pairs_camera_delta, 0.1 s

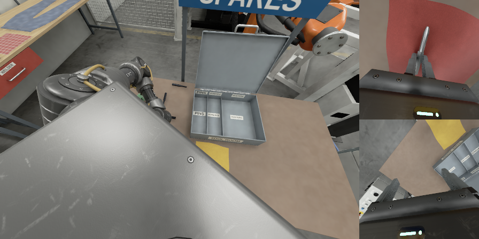R 445 100 223, 0 47 88, -74 -59 32, 110. L -127 152 727, 0 47 88, -21 86 -46, 15. Base. Head 42 62. Camera 1561, 0 -47 -88

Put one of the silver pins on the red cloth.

R: position x=+0 y=+0 z=+0 | L: position x=+0 y=+1 z=+5 rotation rx=+0.0 ry=-0.1 rz=-0.1 grip=-6 | base forward=+0 left=+0 turn_left=+0.0
